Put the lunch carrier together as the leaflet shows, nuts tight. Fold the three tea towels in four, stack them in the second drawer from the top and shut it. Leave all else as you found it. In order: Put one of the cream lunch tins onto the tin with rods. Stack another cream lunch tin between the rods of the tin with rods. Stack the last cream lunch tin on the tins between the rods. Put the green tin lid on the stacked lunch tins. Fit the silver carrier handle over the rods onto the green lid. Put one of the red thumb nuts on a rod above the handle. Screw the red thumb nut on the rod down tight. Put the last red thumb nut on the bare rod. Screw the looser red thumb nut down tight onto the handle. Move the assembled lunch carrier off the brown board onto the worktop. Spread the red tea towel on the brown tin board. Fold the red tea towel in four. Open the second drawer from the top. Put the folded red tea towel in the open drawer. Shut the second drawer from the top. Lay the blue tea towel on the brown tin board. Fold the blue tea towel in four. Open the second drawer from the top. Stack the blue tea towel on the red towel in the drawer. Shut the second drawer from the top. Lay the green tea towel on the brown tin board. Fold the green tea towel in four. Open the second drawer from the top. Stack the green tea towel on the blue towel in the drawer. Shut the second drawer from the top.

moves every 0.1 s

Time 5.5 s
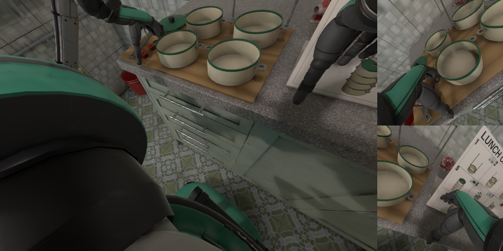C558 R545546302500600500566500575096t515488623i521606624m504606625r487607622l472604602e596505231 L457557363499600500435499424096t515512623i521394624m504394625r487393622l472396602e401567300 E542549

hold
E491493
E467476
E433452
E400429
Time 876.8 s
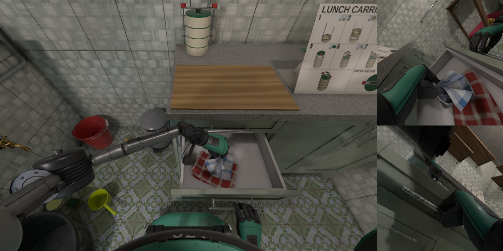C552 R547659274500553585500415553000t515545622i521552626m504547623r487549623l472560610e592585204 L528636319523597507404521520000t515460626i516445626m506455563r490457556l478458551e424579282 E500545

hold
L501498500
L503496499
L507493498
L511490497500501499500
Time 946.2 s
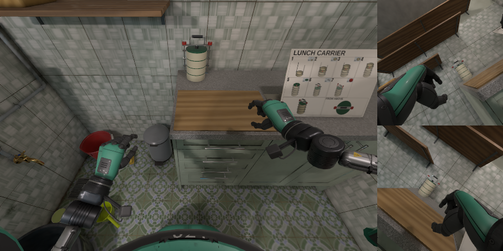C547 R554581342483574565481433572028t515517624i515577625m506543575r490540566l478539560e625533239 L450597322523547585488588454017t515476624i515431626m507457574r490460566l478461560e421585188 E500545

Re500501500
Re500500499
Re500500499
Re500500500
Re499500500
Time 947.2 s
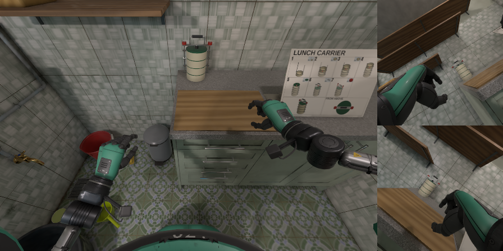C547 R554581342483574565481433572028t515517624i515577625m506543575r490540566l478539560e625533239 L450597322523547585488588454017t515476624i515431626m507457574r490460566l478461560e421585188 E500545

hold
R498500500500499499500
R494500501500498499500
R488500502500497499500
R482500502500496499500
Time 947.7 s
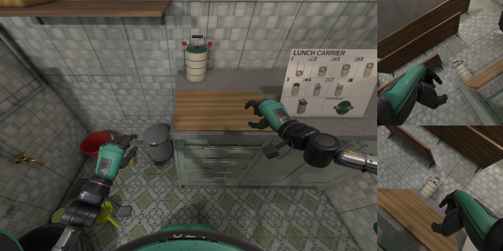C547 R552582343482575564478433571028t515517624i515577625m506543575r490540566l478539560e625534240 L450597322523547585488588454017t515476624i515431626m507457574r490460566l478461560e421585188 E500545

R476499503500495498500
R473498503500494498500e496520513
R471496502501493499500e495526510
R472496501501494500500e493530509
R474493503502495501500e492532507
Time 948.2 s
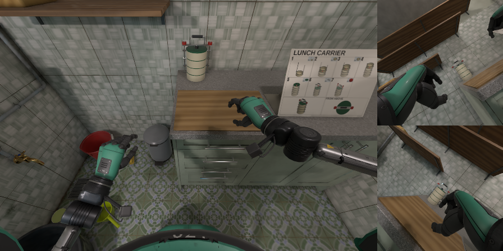C547 R536580344476574562468433567028t515517624i515577625m506543575r490540566l478539560e623546247 L450597322523547585488588454017t515476624i515431626m507457574r490460566l478461560e421585188 E500545

R479492503502496502500e490535502
R486492504501498503500e488537496
R495493505501500503500e487537490
R505493505502502502500e486535484
R515496505501504502500e486533479
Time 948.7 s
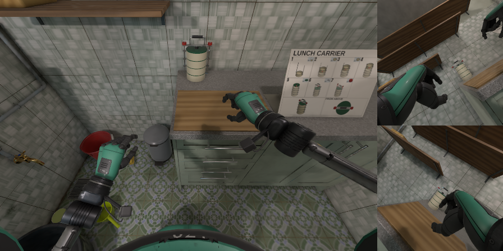C547 R532576346473572564471430566028t515517624i515577625m506543575r490540566l478539560e617565244 L450597322523547585488588454017t515476624i515431626m507457574r490460566l478461560e421585188 E500545

R522499505501505502500e485530476
R527502504501506501500e485525475
R529504502500507500500e486520475
R528505500499507500500e488516477
R525505499499506499500e490512481
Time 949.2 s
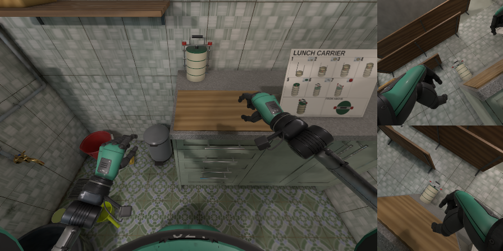C547 R547578347479572566479430569028t515517624i515577625m506543575r490540566l478539560e610577231 L450597322523547585488588454017t515476624i515431626m507457574r490460566l478461560e421585188 E500545

R520505499500505499500e492508485
R513503500e495505491
R506501500
hold
R499499500
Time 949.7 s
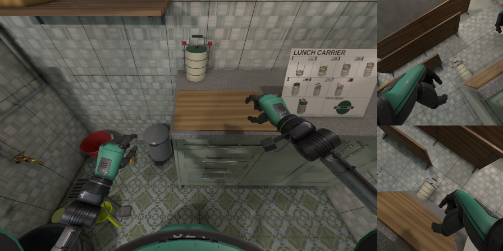C547 R552579347481572567481430569028t515517624i515577625m506543575r490540566l478539560e608578226 L450597322523547585488588454017t515476624i515431626m507457574r490460566l478461560e421585188 E500545

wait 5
R500499500
hold
hold
hold
Re492508498
Re481518496
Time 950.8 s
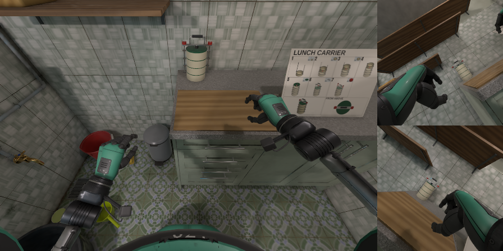C547 R552579347481572567481430569028t515517624i515577625m506543575r490540566l478539560e606580226 L450597322523547585488588454017t515476624i515431626m507457574r490460566l478461560e421585188 E500545

Re474524495
Re471525496
Re468524497
R499500500e466523498
Re463522499
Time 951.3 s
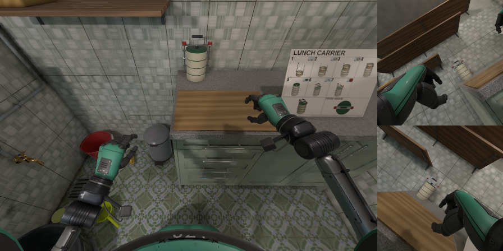C547 R552579347481572567481430569028t515517624i515577625m506543575r490540566l478539560e590593224 L450597322523547585488588454017t515476624i515431626m507457574r490460566l478461560e421585188 E500545

Re459521501
Re456519502
R500499500e454516504
Re464511504
hold
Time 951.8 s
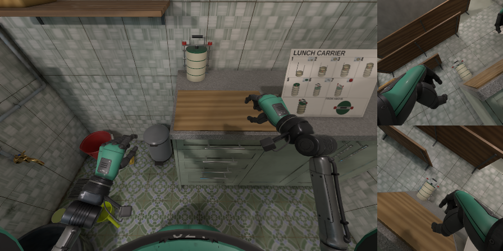C547 R552579347481572567481430569028t515517624i515577625m506543575r490540566l478539560e569602225 L450597322523547585488588454017t515476624i515431626m507457574r490460566l478461560e421585188 E500545

hold
hold
E496496
E482485
E468472
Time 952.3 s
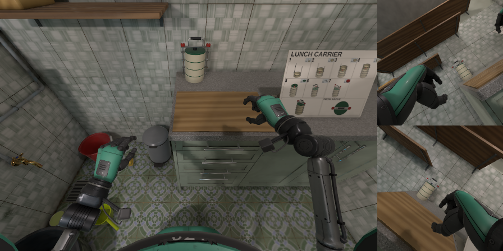C546 R550579348480572567480430569028t515517624i515577625m506543575r490540566l478539560e568602226 L448597321521547586489588454017t515476624i515431626m507457574r490460566l478461560e422585187 E499544

E466470
hold
hold
hold
hold
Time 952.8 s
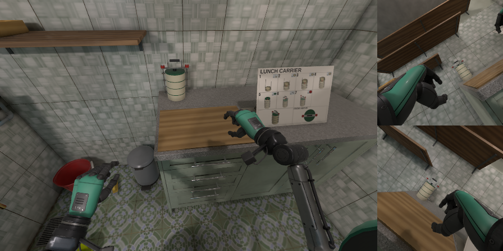C540 R536581352473572564472430566028t515517624i515577625m506543575r490540566l478539560e568604233 L438599313511547587494588453017t515476624i515431626m507457574r490460566l478461560e428587177 E492538

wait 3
B500499500
B501494500
R500500500 B503487500
B505479500
B507472500
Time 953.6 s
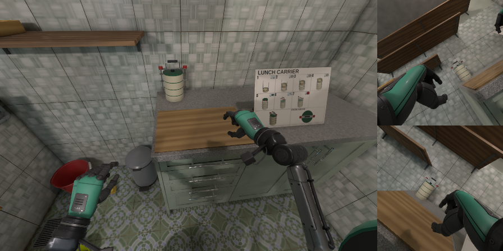C540 R536581352473572564472430566028t515517624i515577625m506543575r490540566l478539560e569604234 L438599313511547588494588453017t515476624i515431626m507457574r490460566l478461560e429587177 E492538

B508465500
B509459499
B510453499
B511448499
B513444500
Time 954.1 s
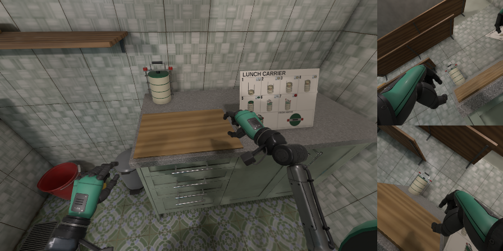C540 R536581352473572564472430566028t515517624i515577625m506543575r490540566l478539560e569604234 L438599313511547588494588453017t515476624i515431626m507457574r490460566l478461560e429587177 E492538

B514441500
B514437500
B514435499
B515434499
B515434499
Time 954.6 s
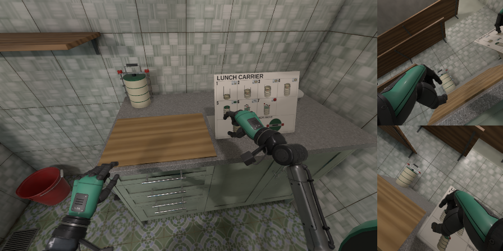C540 R535581352473572564472430566028t515517624i515577625m506543575r490540566l478539560e568604234 L438599313511547587494588453017t515476624i515431626m507457574r490460566l478461560e428587177 E492538

B515434500
B514435500
B514437499
B513440499
B513444499
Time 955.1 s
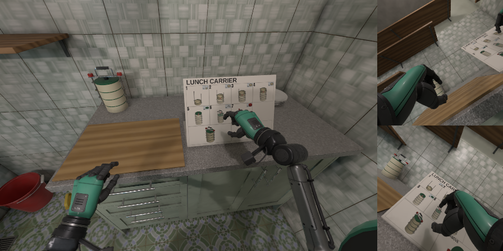C540 R535581352473572564472430566028t515517624i515577625m506543575r490540566l478539560e568604233 L438599313511547587494588453017t515476624i515431626m507457574r490460566l478461560e428587177 E492538

B512448500
B510453500
B509459500
B508466499
B506472499
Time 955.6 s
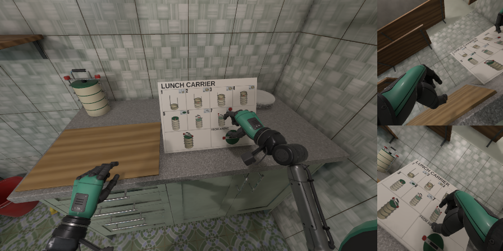C540 R535581352472572564472430566028t515517624i515577625m506543575r490540566l478539560e568604233 L438599313511547587494588453017t515476624i515431626m507457574r490460566l478461560e427587177 E492538

B504479500
B503486500
B502494500
B501495500
B500488500
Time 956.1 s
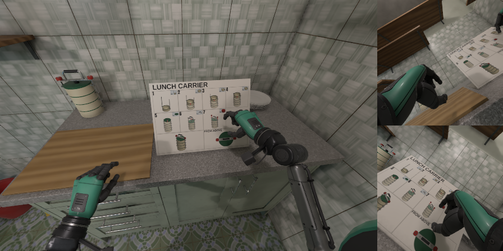C540 R535581352473572564472430566028t515517624i515577625m506543575r490540566l478539560e568604233 L438599313511547587494588453017t515476624i515431626m507457574r490460566l478461560e428587177 E492538

B500477500
B501467500
B501459500
B501453501
B501449501
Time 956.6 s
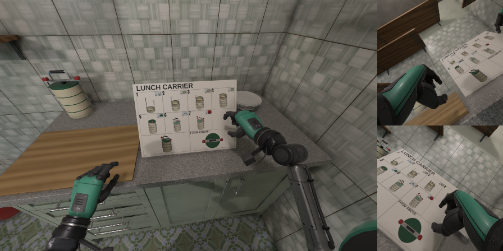C540 R535581352473572564472430566028t515517624i515577625m506543575r490540566l478539560e568604233 L438599313511547587494588453017t515476624i515431626m507457574r490460566l478461560e428587176 E492538

B501448500
B501448500
B501451500
B501456500
B501463500
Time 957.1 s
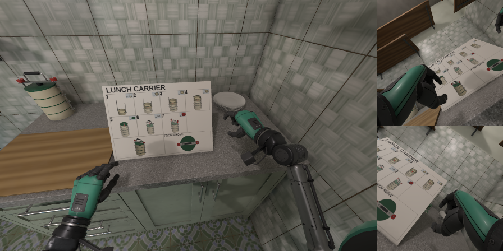C540 R535582352472572564472430566028t515517624i515577625m506543575r490540566l478539560e567604233 L437599313511547587494588453017t515476624i515431626m507457574r490460566l478461560e427587176 E492538

B501471500
B501480500
B500491500
B500498502
B501500504
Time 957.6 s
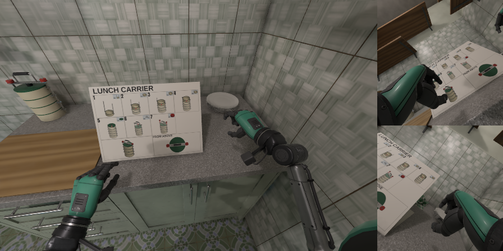C540 R535582352472572564472430566028t515517624i515577625m506543575r490540566l478539560e568604233 L438599313510547587494588453017t515476624i515431626m507457574r490460566l478461560e427587176 E492538

B502498507
B503497509
B504496512
B505496514
B505496515
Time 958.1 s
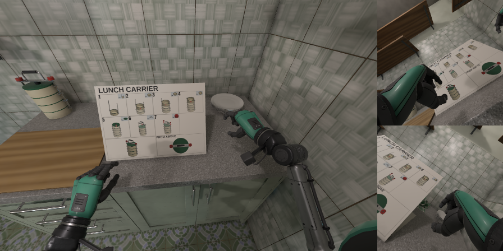C540 R535581352473572564472430566028t515517624i515577625m506543575r490540566l478539560e568604233 L438599313511547587494588453017t515476624i515431626m507457574r490460566l478461560e428587177 E492538

B505496516
B505496516
B505495516
B504495515
B504496514
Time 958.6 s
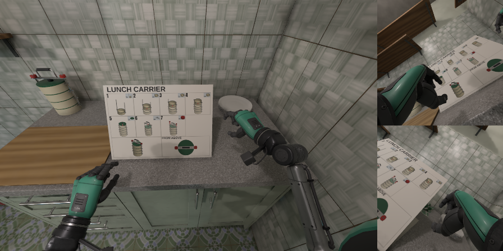C540 R535581352473572564472430566028t515517624i515577625m506543575r490540566l478539560e568604233 L438599313511547587494588453017t515476624i515431626m507457574r490460566l478461560e428587176 E492538

B504497512
B503498510
B502498507
B501499504
hold
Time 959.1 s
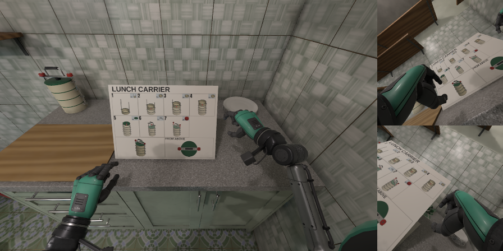C540 R535581352473572564472430566028t515517624i515577625m506543575r490540566l478539560e569604233 L438599313511547587494588453017t515476624i515431626m507457574r490460566l478461560e428587176 E492538

B500500501
B501499502
B501499504
B502499505
B502498506
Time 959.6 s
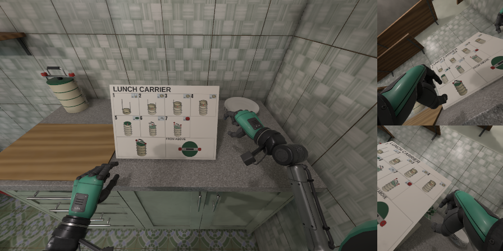C540 R535581352473572564472430566028t515517624i515577625m506543575r490540566l478539560e568604233 L438599313511547587494588453017t515476624i515431626m507457574r490460566l478461560e428587177 E492538

B502498507
B502498508
B503498508
B503497508
B502498508
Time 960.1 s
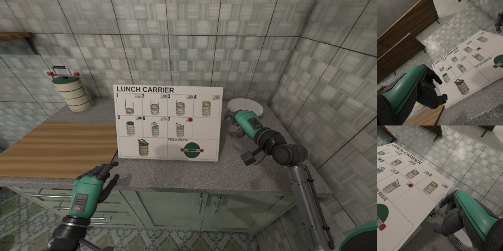C540 R535581352473572564472430566028t515517624i515577625m506543575r490540566l478539560e569604234 L438599313511547587494588453017t515476624i515431626m507457574r490460566l478461560e428587177 E492538

B502498508
B503498508
B503498508
B502498507
B501498506
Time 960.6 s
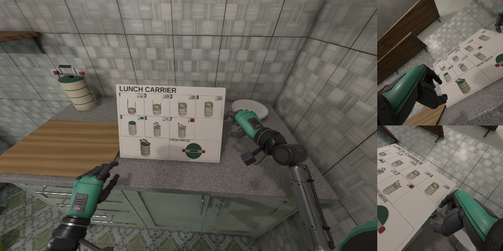C540 R535581352473572564472430566028t515517624i515576625m506543575r490540566l478539560e568604233 L438599313511547587494588453017t515476624i515431626m507457574r490460566l478461560e428587176 E492538

B501498505
B501499504
hold
Ri500501501
hold
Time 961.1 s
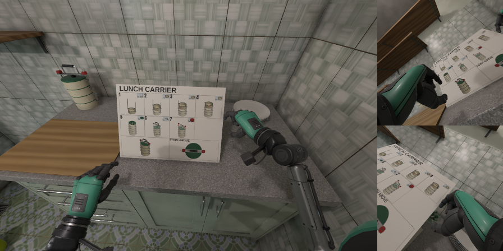C540 R535581352473572564472430566028t515517624i515577625m506543575r490540566l478539560e568604233 L438599313511547587494588453017t515476624i515431626m507457574r490460566l478461560e428587177 E492538

hold
Ri500501500
Ri500500499
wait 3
R503500501
R506501503500499500500
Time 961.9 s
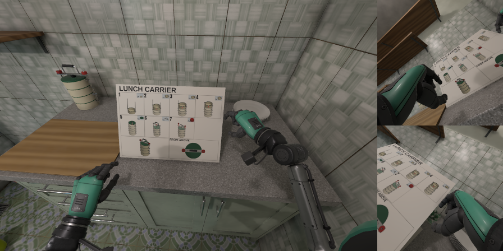C540 R536581352472572564472430566029t515516624i515577625m506543575r490540566l478539560e569604234 L438599313511547587494588453017t515476624i515431626m507457574r490460566l478461560e428587177 E492538

R511503506500498500500
R515505509500498500500
R518506514500497500500
R518507519500497500500
R512508524500496500500
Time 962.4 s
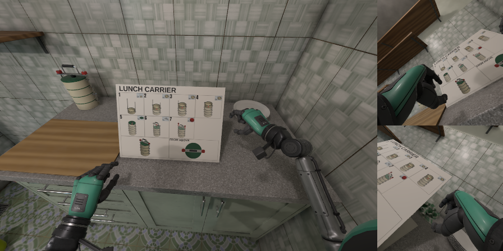C540 R544585360469572562468431565029t515516624i515577625m506543575r490540566l478539560e578601238 L438599313511547587494588453017t515476624i515431626m507457574r490460566l478461560e428587177 E492538

R506508527499495499500
R502509528499494499500
R500508528499495500500
R499508528499496500500e500495528
R498508528500496499500
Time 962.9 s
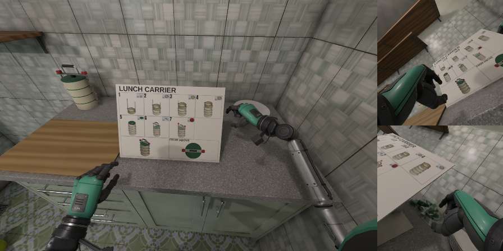C540 R545589375464573558462432563029t515516624i515577625m506543575r490540566l478539560e584598253 L438599313511547587494588453017t515476624i515431626m507457574r490460566l478461560e428587177 E492538

R498509528500496499500
R499509527499496500500
R499507524499496500500
R499505520500497499500
R499504514500498499500
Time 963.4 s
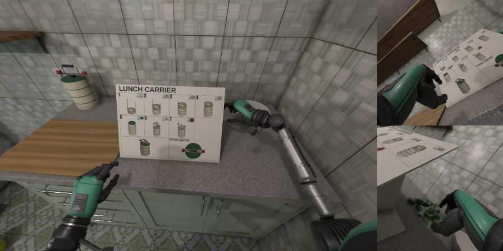C540 R544593388461574554456433560029t515516624i515577625m506543575r490540566l478539560e582594267 L438599313511547587494588453017t515476624i515431626m507457574r490460566l478461560e428587176 E492538

R499502508500499500500
hold
hold
R500500500
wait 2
R500500501499499499500t500505500i500496500m500500499r500500499l501500499
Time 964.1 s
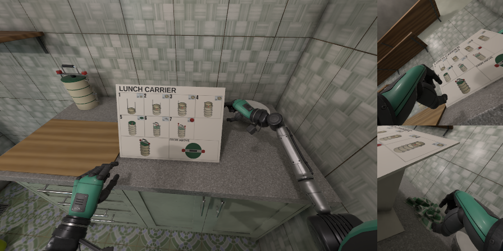C540 R544594389461574554456433560029t515516624i515577625m506543575r490540566l478539560e581593269 L438599313511547587494588453017t515476624i515431626m507457574r490460566l478461560e428587177 E492538

R500501503498499498500t500501500i500499500r500501500l501500500
R499502506496499497500t500504500i500497500
R498504508494499495500t501508499i501493499m500500498r500501498l500500498
R497506511493498493500t500502500i500499500m500500501r500499500l500500499
R497507513491498492500t500505499i500495499m500500499r500500499
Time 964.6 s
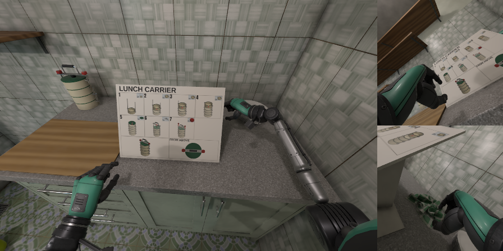C540 R543596392465581546450442564018t516524624i516571625m506543573r490541565l479539558e582590275 L438599313511547587494588453017t515476624i515431626m507457574r490460566l478461560e428587177 E492538

R497506513490498492500t499497501i499502501m500500501r500500501l500500501
R497506513491498492500t500498501i500500501r500500501
R496506513491498492500t500502500i500499500r500500501
R496506514491498492500t500501500i500498500
R496506514490498492500
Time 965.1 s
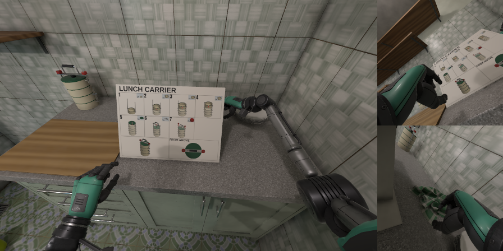C540 R542600399476593530440462571018t515524624i515571625m506543574r490540566l479539559e579581288 L438599313511547587494588453017t515476624i515431626m507457574r490460566l478461560e428587177 E492538

R496507514490497491500t499500500i500499500
R496507514491497491500t500504499i500497499
R497507513491498492500t500502500i500498500
R496507513491498492500t500504500i500497500
R496506514491498492500t501509498i501491498m500500498r500500497l500500498
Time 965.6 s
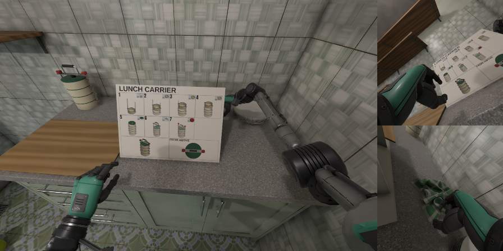C540 R540605406490599511433485573015t515526624i515569625m506543574r490540566l479539559e570567302 L438599313511547587494588453017t515476624i515431626m507457574r490460566l478461560e428587177 E492538

R497506514492499493500t500499500i500501500m500500501r499500500l501500500
R498505510494499494500t500505499i500495499m500500499r500500499l500500499
R499503505496499495500t499496501i499503501m500500502r500500502l500500501
R500501501t500501500i500499500m500501500r500500501e480467510
R500501499t500496501i500502501m500500501e490483505
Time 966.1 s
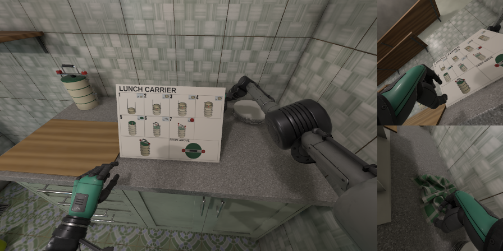C540 R539607410499600501430499572011t515529624i515566625m507543574r490540566l478539559e556545312 L438599313511547587494588453017t515476624i515431626m507457574r490460566l478461560e428587177 E492538

Re497495502
R501501500500500500500
Rt500499500
hold
R500499500e498497501
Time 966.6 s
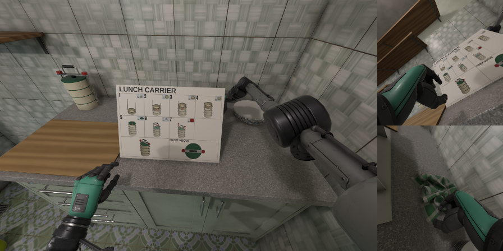C540 R539608409499600501430499572014t515526624i515567625m507543574r490540566l478539559e555545312 L438600313511547587494588453017t515476624i515431626m507457574r490460566l478461560e428587177 E492538

Re495490503
Re493488503
Re495494503
R500499501e499499502 Le498504499
R500500501e500500502
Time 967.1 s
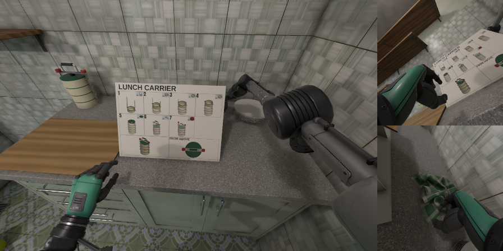C541 R539606409499600501430499572014t515526624i515567625m507543574r490540566l478539559e553539313 L438598312511547587494588453017t515476624i515431626m507457574r490460566l478461560e428586176 E492538

hold
hold
hold
hold
R501500500
R502500500 B500500501
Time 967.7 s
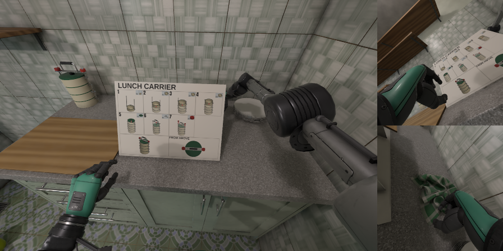C541 R539605409499600501430499572014t515526624i515567625m507543574r490540566l478539559e553539313 L438597312511547587494588453017t515476624i515431626m507457574r490460566l478461560e427586176 E492538

L501500500
hold
hold
hold
hold
R501500500500499501500
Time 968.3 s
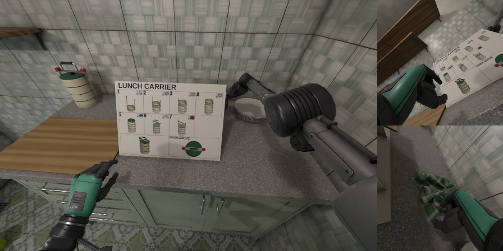C541 R540605409499600501430499572014t515526624i515567625m507543574r490540566l478539559e553539313 L438597312511547587494588453017t515476624i515431626m507457574r490460566l478461560e428586176 E492538

hold
hold
hold
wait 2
R501500499 B501500501
L501500500
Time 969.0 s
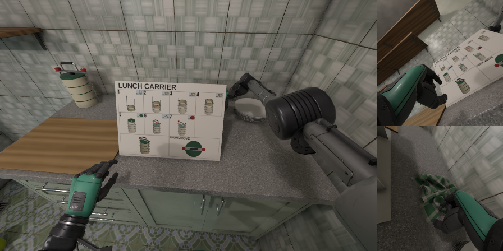C541 R540605409498600501430498571014t515526624i515567625m507543574r490540566l478539559e554540312 L438597312511547587494588453017t515476624i515431626m507457574r490460566l478461560e428586176 E492538

hold
hold
hold
R500499501e507515498
R500500501e513528495
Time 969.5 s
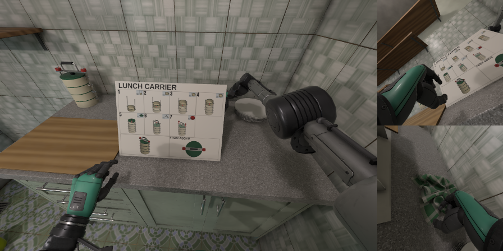C541 R540605409498600501430498571014t515526624i515567625m507543574r490540566l478539559e555542312 L438597312511547587494588453017t515476624i515431626m507457574r490460566l478461560e428586176 E492538

Re510522496
hold
R499499498
R499499496
R500500495
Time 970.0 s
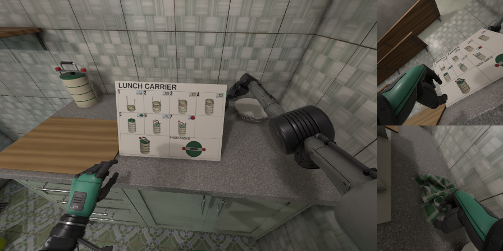C541 R540605408499600501430498571014t515526624i515567625m507543574r490540566l478539559e560551310 L438597312511547587494588453017t515476624i515431626m507457574r490460566l478461560e428586176 E492538

R500499494
R500498492
R499498491
R500499492
R500499494
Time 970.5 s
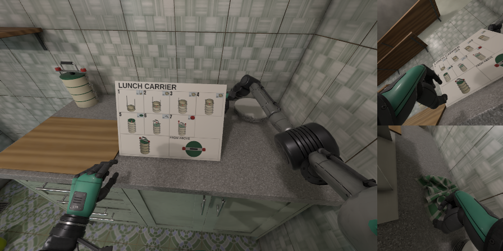C541 R540604405499600501430498571014t515526624i515567625m507543574r490540566l478539559e566560306 L438597312511547587494588453017t515476624i515431626m507457574r490460566l478461560e428586176 E492538

hold
hold
R499500500
hold
R500500499
